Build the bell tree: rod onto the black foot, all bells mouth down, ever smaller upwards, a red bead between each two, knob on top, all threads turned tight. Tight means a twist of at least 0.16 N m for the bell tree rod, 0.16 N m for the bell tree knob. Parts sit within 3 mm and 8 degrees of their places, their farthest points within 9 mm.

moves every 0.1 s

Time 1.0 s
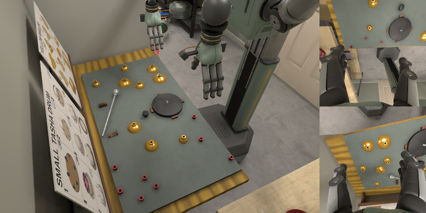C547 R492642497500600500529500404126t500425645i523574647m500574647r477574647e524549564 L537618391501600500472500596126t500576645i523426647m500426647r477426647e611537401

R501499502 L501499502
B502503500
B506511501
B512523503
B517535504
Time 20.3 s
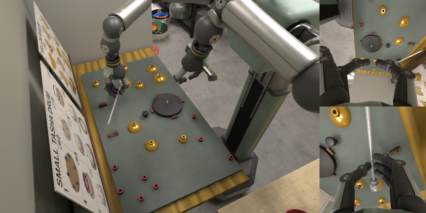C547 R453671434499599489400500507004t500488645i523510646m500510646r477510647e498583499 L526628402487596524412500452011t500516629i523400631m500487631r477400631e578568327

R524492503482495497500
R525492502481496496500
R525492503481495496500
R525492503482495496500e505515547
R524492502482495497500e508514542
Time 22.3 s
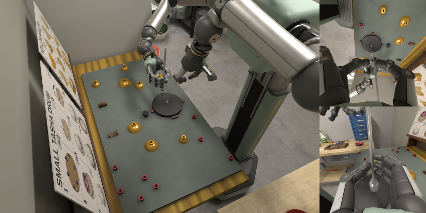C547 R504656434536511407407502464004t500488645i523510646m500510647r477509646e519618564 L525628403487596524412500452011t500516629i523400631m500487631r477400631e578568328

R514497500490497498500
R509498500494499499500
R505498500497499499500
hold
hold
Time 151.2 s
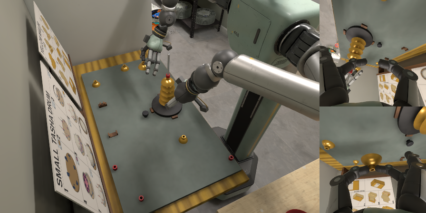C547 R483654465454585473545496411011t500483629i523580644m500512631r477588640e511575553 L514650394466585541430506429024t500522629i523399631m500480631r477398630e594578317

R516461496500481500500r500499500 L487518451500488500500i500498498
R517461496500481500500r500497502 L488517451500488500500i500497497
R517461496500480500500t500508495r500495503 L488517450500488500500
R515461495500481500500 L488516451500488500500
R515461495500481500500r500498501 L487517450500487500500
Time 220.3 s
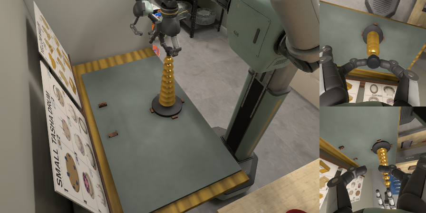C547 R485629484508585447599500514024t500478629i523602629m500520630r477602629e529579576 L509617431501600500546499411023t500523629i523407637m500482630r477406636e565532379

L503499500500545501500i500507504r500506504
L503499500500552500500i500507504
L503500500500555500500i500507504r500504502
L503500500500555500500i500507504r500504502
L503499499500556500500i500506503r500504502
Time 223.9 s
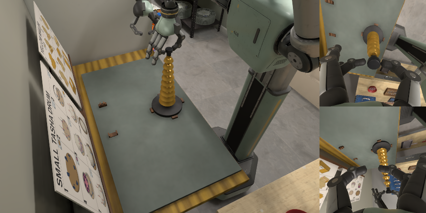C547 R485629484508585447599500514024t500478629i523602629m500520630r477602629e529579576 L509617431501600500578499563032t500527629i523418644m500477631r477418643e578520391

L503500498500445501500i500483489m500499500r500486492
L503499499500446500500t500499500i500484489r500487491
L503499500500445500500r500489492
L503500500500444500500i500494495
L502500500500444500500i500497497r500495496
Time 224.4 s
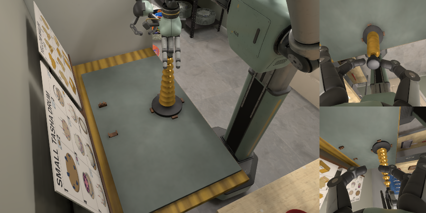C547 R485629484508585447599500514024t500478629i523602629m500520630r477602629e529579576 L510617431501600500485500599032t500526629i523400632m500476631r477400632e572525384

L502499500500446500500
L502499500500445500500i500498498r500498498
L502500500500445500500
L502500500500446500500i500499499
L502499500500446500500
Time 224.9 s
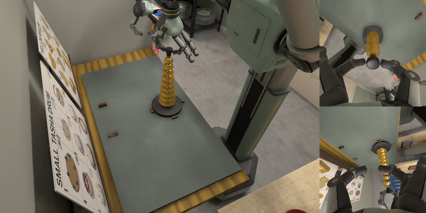C547 R485629484508585447599500514024t500478629i523602629m500520630r477602629e529579576 L510617431501600500408501538032t500526629i523398629m500476631r477398629e566531379

L502499500500444500500e492508496
L502499500500445500500e497502501
L502499500500445500500e500499503
L501500500500445500500e499501502
L501500500500444500500e499500503
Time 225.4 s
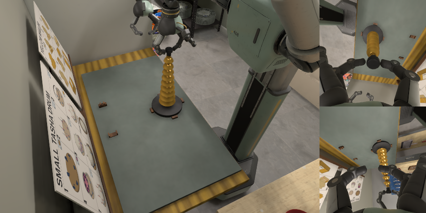C547 R485629484508585447599500514024t500478629i523602629m500520630r477602629e529579576 L510617431501600500420500440032t500526629i523398629m500476631r477398629e564532378

L501500500500445500500e497502501
L501499499500445500500e499501501
L501499499501445500500e499501501
L501499499500445500500e499500502
L501499499500446500500t500498500m500502500e498501501
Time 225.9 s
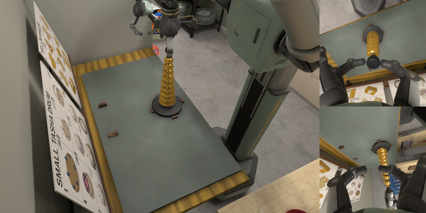C547 R485629484508585447599500514024t500478629i523602629m500520630r477602629e529579576 L510617431501600500510500401032t500526629i523398629m500476631r477398629e564532379

L501499499500453500500t500495500m500505500e499501501
L501499499500460500500e501499502
L501499499500477500500t500501500m500505500
Lt500500499i500500501m500502499
Lt500496497i500502502m500507496r500505504
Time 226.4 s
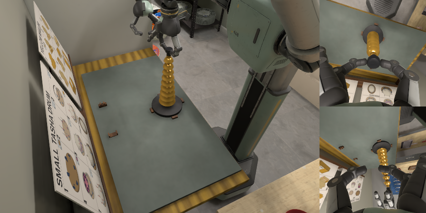C547 R485629484508585447599500514024t500478629i523602629m500520630r477602629e529579576 L509617431501600500555499416026t500525629i523397629m500481631r477398629e564532379

Lt500492496i500506505m500510494r500506505
Li500506505m500510495r500506505
L502499499500503501500t500491497i500506505m500511495r500506505
L502499500500516501500i500506505r500507505
L502499500500531500500i500507505r500507505e505493506
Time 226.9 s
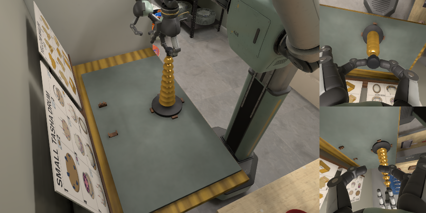C547 R485629484508585447599500514024t500478629i523602629m500520630r477602629e529579576 L509617431501600500540500408023t500522628i523406636m500482630r477408637e565532379

L503499500500544500500i500507504r500507504
L503499500500551500500i500507504r500507504
L503499500500555500500i500507504m500512495r500507504
L503500500500556500500i500507504r500507504
L503499499500556500500i500507504r500507504
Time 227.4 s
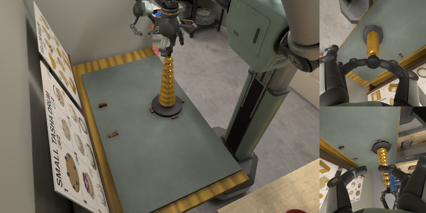C547 R485629484508585447599500514024t500478629i523602629m500520630r477602629e529579576 L510617431501600500446500416023t500522628i523417642m500482630r477418643e569527383

L503499499500555500500i500506503
L503500498500555501500e510492510
L503500498500555501500
L502499498500555500500
L502499498500555500500
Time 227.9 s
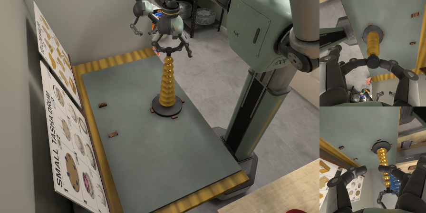C547 R485629484508585447599500514024t500478629i523602629m500520630r477602629e529579576 L510617431501600500400501504023t500522629i523421645m500481630r477422645e575522388

L502500497501555500500e502498503
L502500497500555500500e497502498
L501500497500555501500e496503498
L500499497500555501500e498501500
L500499497500555500500e498501501
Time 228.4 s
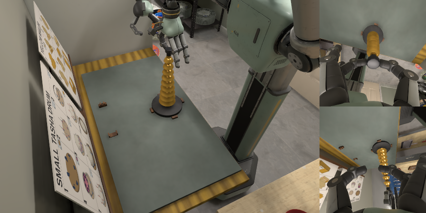C547 R485629484508585447599500514024t500478629i523602629m500520630r477602629e529579576 L510617431501600500452501588023t500522629i523421645m500482630r477422645e576522388

L500500498500555500500e497502500
L499500498500556500500e497502499
L499500498501555500500
L499500499500556500500e499500502
L499499499500556501500
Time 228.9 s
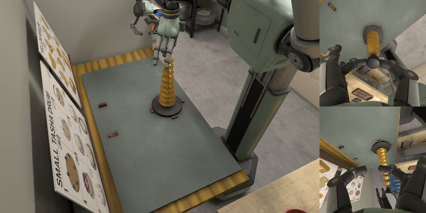C547 R485629484508585447599500514024t500478629i523602629m500520630r477602629e529579576 L510618430501600500551500586023t500522629i523421645m500482630r477422645e576521388

L499500499500555500500
L499500500500554500500
L500499500500549500500
L500500500500540500500t500494497i500501500m500509496
L500500500501522500500t500498499m500503499
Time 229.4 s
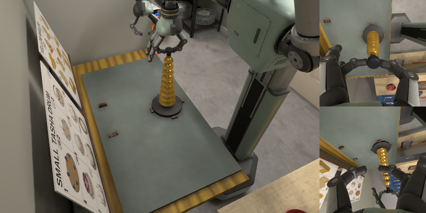C547 R485629484508585447599500514024t500478629i523602629m500520630r477602629e529579576 L510618430501600500598499517023t500523629i523422645m500482630r477422645e580519394

Lt500501500i500499500m500500501
Li500499500m500499500
L501500500500500501500t500501500
Lm500499500
L501499500t500503500m500497500
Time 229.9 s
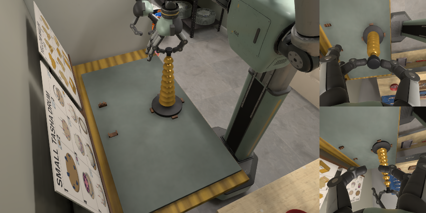C547 R485629484508585447599500514024t500478629i523602629m500520630r477602629e529579576 L509618431500600500599500515027t500525629i523421645m500480631r477422645e580518394

Lt500503500m500496500
Lt500503500m500497500
L502499499500498500500m500499500
L502499499500485500500t500500501i500496498m500499500r500496498
L502499499500470500500t500498500i500486492r500487492
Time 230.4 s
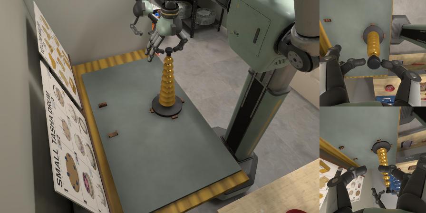C547 R485629484508585447599500514024t500478629i523602629m500520630r477602629e529579576 L509618431500600500595499530033t500528629i523419644m500477631r477420644e580519394

L502500499500457500500i500484490r500486492
L502500498500449500500i500487491r500487491
L503499499500446500500t500499500i500489492r500488491
L503499499500444500500r500491493
L502499499500445500500
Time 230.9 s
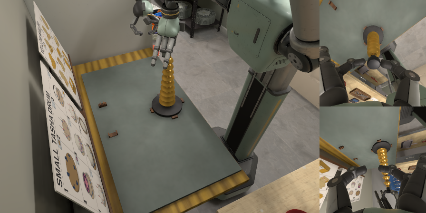C547 R485629484508585447599500514024t500478629i523602629m500520630r477602629e529579576 L510618430501600500529500596032t500526629i523400631m500476631r477401632e575522387

L502499500501445500500i500498499r500497498
L502499500500445500500
L503500499500445500500r500499499
L503500500500445500500i500499498
L502500500500446500500r500499499
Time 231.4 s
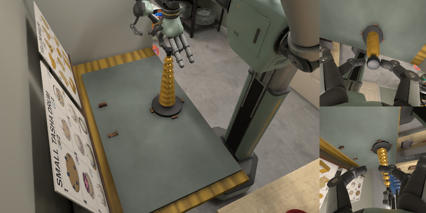C547 R485629484508585447599500514024t500478629i523602629m500520630r477602629e529579576 L510618431501600500432500573032t500526629i523401632m500476631r477399630e569528381

L502499501500445500500i500496497e489510496
L502499500500446500500
L501499500500444500500
L501500500500446500500i500499499e495505501
L501500500500445500500e498501503
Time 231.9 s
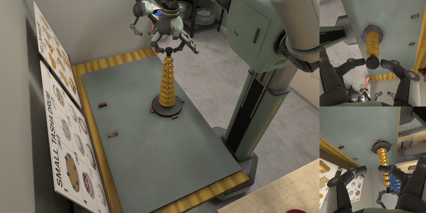C547 R484629484508585447599500514024t500478629i523602629m500520630r477602629e529579576 L510618431500600500402500480032t500526629i523397629m500476631r477398629e564533378

L502499501500444500500e499500503
L501499501501445500500e499500503
L501499499501446500500e499501502
L501499499500445500500e498501502
L501499499500446500500e497502502
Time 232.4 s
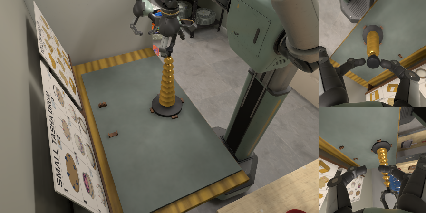C547 R485629484508585447599500514024t500478629i523602629m500520630r477602629e529579576 L510617431501600500467500405032t500526629i523398629m500476631r477398629e564532379

L501499499500445500500e499500503
L501499499501445500500t500499500m500502500e499501502
L501499499501451500500t500495500m500505500e500499502
L501499499500459500500m500505500
L501499499500476500500t500501500m500505500
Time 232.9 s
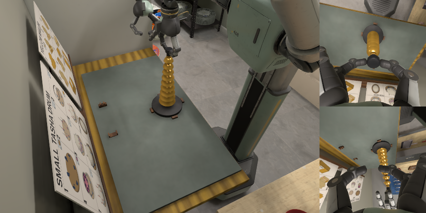C547 R485629484508585447599500514024t500478629i523602629m500520630r477602629e529579576 L509617431501600500552500414026t500523629i523398629m500480631r477398629e564532379

L502500500500491500500t500500499m500502499
L502500500t500495497i500504503m500509495r500504503
Lt500489495i500506505m500515491r500506505
Lt500487494i500506505m500518490r500506505
L502499499500502500500i500506505m500516491r500506505
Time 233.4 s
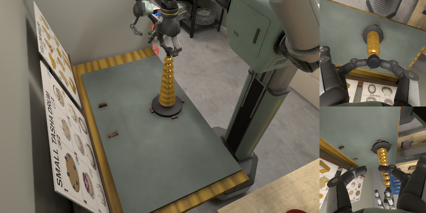C547 R485629484508585447599500514024t500478629i523602629m500520630r477602629e529579576 L509618431501600500554499416022t500523628i523403634m500483629r477403634e564533378

L502499500500513500500t500487494i500506505m500518491r500506505
L502499500500528501500i500507505r500507505e506493506
L503499500500541501500i500507504r500507504
L503499500500548500500i500505503r500506504
L503499500500552500500i500506503r500507504
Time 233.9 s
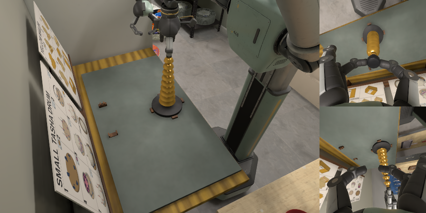C547 R485629484508585447599500514024t500478629i523602629m500520630r477602629e529579576 L509617431501600500491500400022t500522628i523412640m500483630r477412640e567530381

L503499500500551500500i500507504r500507504
L503499499500551500500r500504502
L503499499500552500500i500506503r500503501
L502499498500553501500r500503501
L502499498500552501500
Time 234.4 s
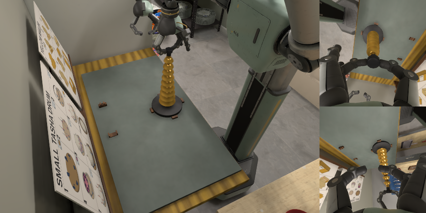C547 R485629484508585447599500514024t500478629i523602629m500520630r477602629e529579576 L510617432501600500412501452022t500522628i523421645m500482630r477420644e571525384

L502499498500551500500i500502501r500503501e509491512
L502499497500551500500
L501499497500552501500
L501499497500551501500e502498504
L500499497500552500500e498502500
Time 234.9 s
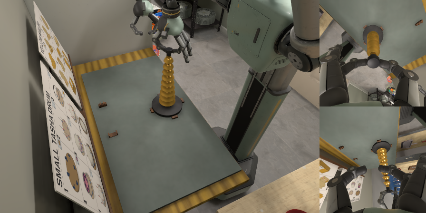C547 R485629484508585447599500514024t500478629i523602629m500520630r477602629e529579576 L510618431501600500411501545022t500522628i523422645m500482630r477422645e576521388

L500499497501552500500e498501500
L499499497501551501500e499500500
L499499497500552501500e498501500
L499499498500552501500e497502501
L498499498500551500500e497502501
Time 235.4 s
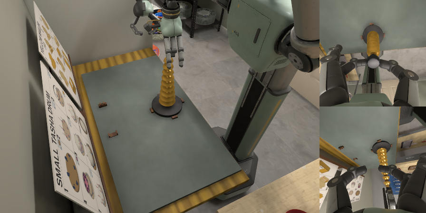C547 R485629484508585447599500514024t500478629i523602629m500520630r477602629e529579576 L510618431501600500487500599022t500522628i523422645m500482630r477422645e576522388

L498499498500552500500e498501501
L498499499500551501500e498501502
L498499499501546501500e497502500
L498499500501538500500
L498499500500524500500
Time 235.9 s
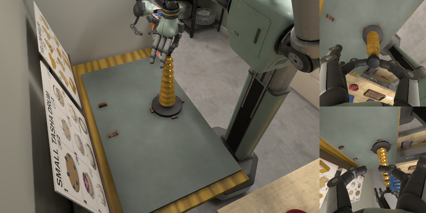C547 R485629484508585447599500514024t500478629i523602629m500520630r477602629e529579576 L510618430501600500564499577022t500522628i523422645m500483630r477422645e576521388

L499500500500509501500
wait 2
Lt500490495m500515492
Lt500496499m500506498
Lt500501500m500501500
L500500500m500499500
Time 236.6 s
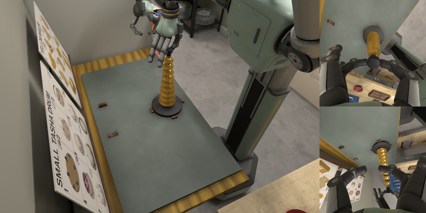C547 R485629484508585447599500514024t500478629i523602629m500520630r477602629e529579576 L510617430500600500566500575025t500524629i523422645m500482630r477422645e577521389

hold
L501499499t500500499m500499500
L501494499t500502500m500498500
L502488499t500506501i500493496m500492500r500493497
L504480498t500508500i500486492m500491500r500484491
L508474494t500506500i500486492m500493500r500484491
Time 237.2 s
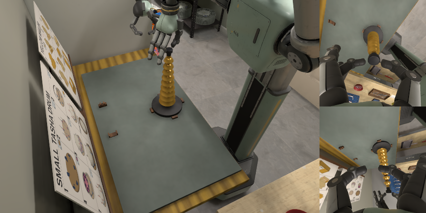C547 R484629484508585447599500514024t500478629i523602629m500520630r477602629e529579576 L509614430501600500566500575033t500527629i523419644m500477630r477419643e579520389

L517479486t500501500i500487491m500497500r500485490e512496485
L526488477i500488492r500489492e513498472
L534494469i500490493e517500463
L538495465r500496496e521502458
L536496468i500497498r500498498e520505462
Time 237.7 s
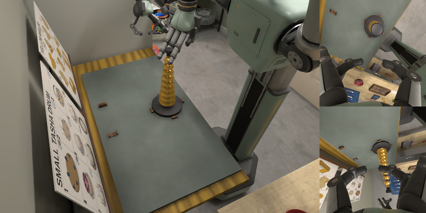C547 R485629484508585447599500514024t500478629i523602629m500520630r477602629e529579576 L523606417500600501566500575040t500530629i523398630m500472630r477399631e589518372

L531496474e516506469
L522497482e510506479
L513499489e504505487
L506500495
hold
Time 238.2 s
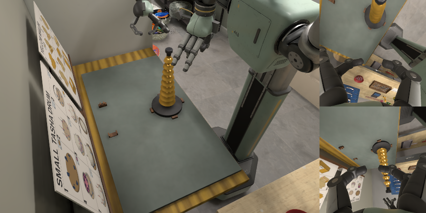C547 R485629484508585447599500514024t500478629i523602629m500520630r477602629e529579576 L533605408500600500566500575040t500530629i523398629m500472630r477398629e595521360

L502499499
hold
hold
hold
hold
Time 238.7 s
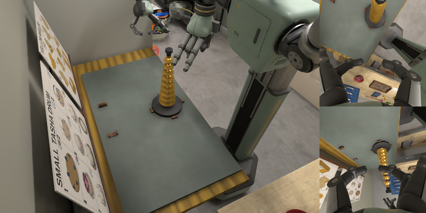C547 R485629484508585447599500514024t500478629i523602629m500520630r477602629e529579576 L533605408500600500566500575040t500530629i523398629m500472630r477398629e595521361

hold
hold
hold
hold
hold
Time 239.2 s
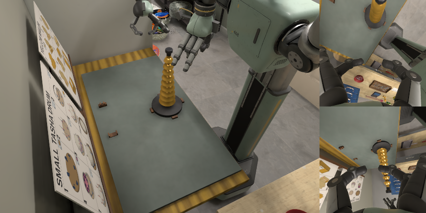C547 R485629484508585447599500514024t500478629i523602629m500520630r477602629e529579576 L533605408500600500566500575040t500530629i523398629m500472630r477398629e595521361

done
